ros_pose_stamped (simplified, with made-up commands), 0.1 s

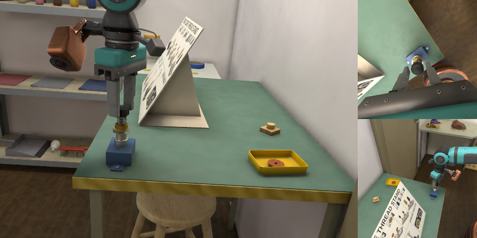R 700 0 115, 0 0 -100, -36 -93 0, 41. Camera 832 -602 335, -2 93 -36, 100 5 7
pose: {position: {x: 0.7001, y: 0.0002, z: 0.1152}, orientation: {x: 0.983, y: -0.183, z: 0.000, w: 0.000}}
gripper: {position: 0.0415}

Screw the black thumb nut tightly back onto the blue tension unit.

pose: {position: {x: 0.7001, y: 0.0002, z: 0.1152}, orientation: {x: 0.894, y: -0.449, z: -0.001, w: 0.000}}
gripper: {position: 0.0015}
